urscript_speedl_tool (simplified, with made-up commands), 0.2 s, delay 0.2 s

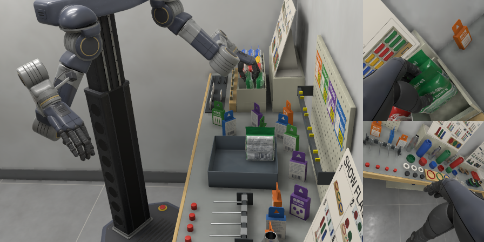R -351 600 994, 0 100 -1, 76 0 -64, 96, tips 15 -12 123, 21 106 124, 4 106 125, -13 107 122, -28 104 102. L 251 763 1759, 14 99 -2, -96 14 23, 19, tips 15 -29 125, 21 -64 126, 4 -63 126, -13 -61 121, -28 -64 109. Base. Camera 1708, -4 48 88, 100 9 0

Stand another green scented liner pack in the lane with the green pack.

right: speedl(in_tool([0.000, 0.000, 0.000, 0.00, 0.00, 0.00]), a=5)
right: rq_move(0)
right: set_thumb([0.000, 0.000, 0.000])
right: set_index([0.000, 0.000, 0.000])
right: set_middle([0.000, 0.000, 0.000])
right: set_ring([0.000, 0.000, 0.000])
right: set_little([0.000, 0.000, 0.000])
left: speedl(in_tool([-0.003, -0.014, -0.075, -0.10, -0.01, -0.04]), a=5)
left: rq_move(164)
left: set_thumb([0.000, 0.000, 0.000])
left: set_index([0.000, 0.000, 0.000])
left: set_middle([0.000, 0.000, 0.000])
left: set_ring([0.000, 0.000, 0.000])
left: set_little([0.007, -0.004, 0.000])
set_base([0.000, 0.000, 0.00])
